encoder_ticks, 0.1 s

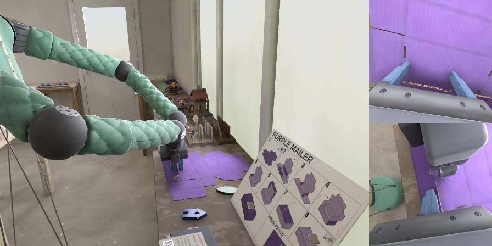R joints 62 25 -92 85 81 -57 -41, 753 49 41, -6 38 -92, 99 14 0, 0. L joints 65 34 -97 86 69 -69 65, 779 151 15, 1 0 -100, 14 -99 0, 100. Torso joints 867. Base. Camera 779 -999 560, 3 96 -29, 100 -4 -4
2758,2338,1003,3015,2968,1400,1579,0,2791,2439,949,3030,2834,1267,2792,100,867,0,0,2048

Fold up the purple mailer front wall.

2766,2347,999,3039,2953,1389,1603,0,2787,2431,939,3020,2827,1262,2794,101,865,0,0,2048
